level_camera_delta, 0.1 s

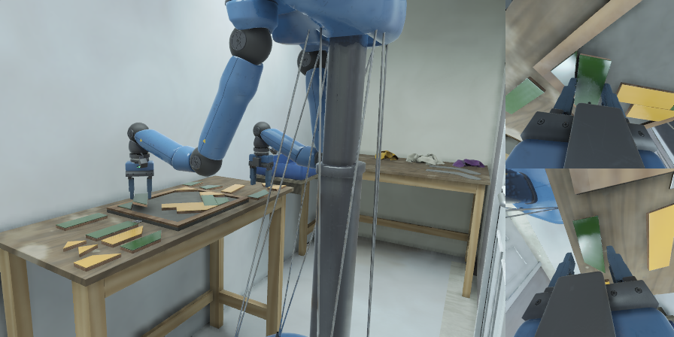R 40 340 1508, 0 100 0, -85 0 52, 62. L -397 339 1269, -1 100 0, 97 1 24, 49. Base. Camera 388, 0 18 98, 100 -2 0

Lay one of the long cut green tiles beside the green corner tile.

R498500499500500500500 L498501499500500500490
